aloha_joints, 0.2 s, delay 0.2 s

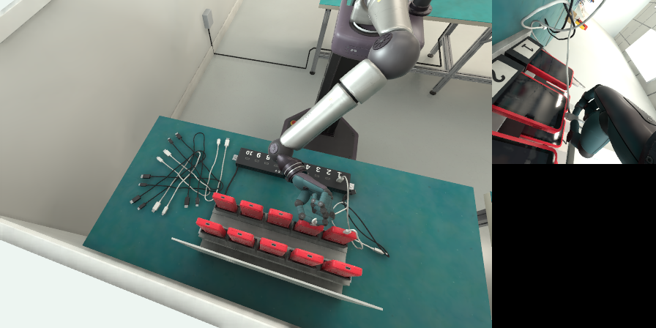R joints -2 85 -40 66 -28 -95 -34, 776 -54 165, 100 9 1, -9 98 16, 0, tips 16 35 105, 19 56 108, 7 45 63, -10 43 56, -22 42 51. Torso joints 747. Base. Camera 930 -154 754, -42 -18 -89, -29 95 -6
[-0.035, 1.479, -0.695, 1.156, -0.489, -1.657, -0.602, 0.00, 0.016, 0.035, 0.105, 0.019, 0.056, 0.108, 0.007, 0.045, 0.063, -0.010, 0.043, 0.056, -0.022, 0.042, 0.051, 0.747, 0.000, 0.000, 0.000]

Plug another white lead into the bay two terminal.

[-0.032, 1.489, -0.692, 1.147, -0.487, -1.656, -0.605, 0.00, 0.020, 0.053, 0.095, 0.023, 0.038, 0.097, 0.007, 0.046, 0.063, -0.010, 0.043, 0.056, -0.022, 0.042, 0.051, 0.747, 0.000, 0.000, 0.000]
